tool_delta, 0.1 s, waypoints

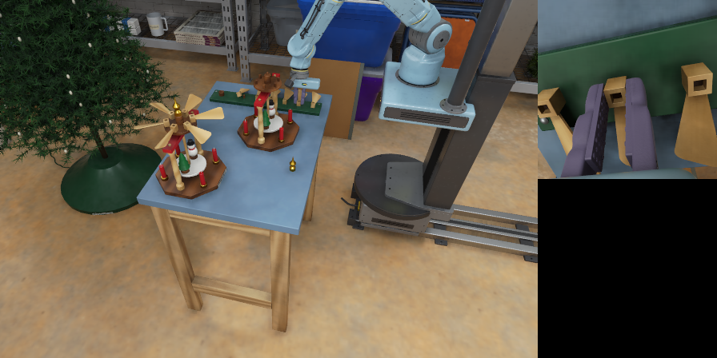R 95 786 1212, -6 97 -25, -97 1 25, 14. Base. Camera 1580, -1 71 71, 100 2 0

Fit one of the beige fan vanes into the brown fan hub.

R505501485500500501486 B500500500
